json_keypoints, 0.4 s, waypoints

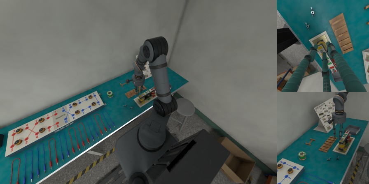R 433 -180 146, 1 1 -100, 97 25 2, 38. Camera 1 125 830, 50 -35 -79, -58 -82 0
{"arm": {"points": [431.3, -180.7, 266.4, 405.1, -187.3, 146.0, 460.9, -172.9, 146.9]}}

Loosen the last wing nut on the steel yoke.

{"arm": {"points": [419.0, -283.9, 271.9, 395.7, -269.3, 151.6, 445.5, -298.6, 152.2]}}
